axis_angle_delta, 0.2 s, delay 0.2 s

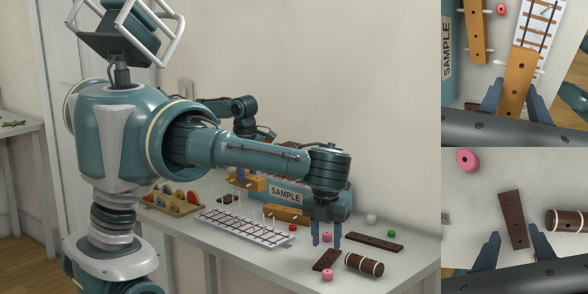R 407 -294 53, 0 0 -100, 40 -92 0, 46. L 405 18 152, 0 0 -100, -99 -11 0, 36. Base. Camera -650 -1330 762, 56 78 -29, 80 -60 -6

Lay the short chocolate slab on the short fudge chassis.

right position: 0.0 0.0 0.0
left position: -2.0 -8.7 -0.1; rotation: -0.99 0.02 -0.10 0.3; gripper: 3.5
base: 0.0 0.0 0.0
